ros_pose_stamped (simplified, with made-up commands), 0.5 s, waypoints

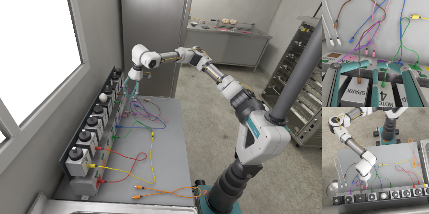R 690 -323 189, 22 -3 -97, 36 93 5, 19, tips 0 -26 199, 9 6 200, -9 6 199. Base. Camera 533 520 781, -4 -79 -61, -100 -2 9
pose: {position: {x: 0.6896, y: -0.3234, z: 0.1885}, orientation: {x: 0.187, y: 0.976, z: 0.004, w: 0.112}}
gripper: {position: 0.0189}
thumb: {thumb_x: 0.0000, thumb_y: -0.0262, thumb_z: 0.1994}
index: {index_x: 0.0090, index_y: 0.0056, index_z: 0.1997}
middle: {middle_x: -0.0093, middle_y: 0.0055, middle_z: 0.1995}
base: {forward: 0.0000, left: 0.0000, turn_left: 0.000}

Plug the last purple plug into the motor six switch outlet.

pose: {position: {x: 0.6905, y: -0.3290, z: 0.0752}, orientation: {x: 0.411, y: 0.910, z: -0.021, w: 0.049}}
gripper: {position: 0.0192}
thumb: {thumb_x: 0.0000, thumb_y: -0.0259, thumb_z: 0.1988}
index: {index_x: 0.0090, index_y: 0.0052, index_z: 0.1994}
middle: {middle_x: -0.0095, middle_y: 0.0055, middle_z: 0.1994}
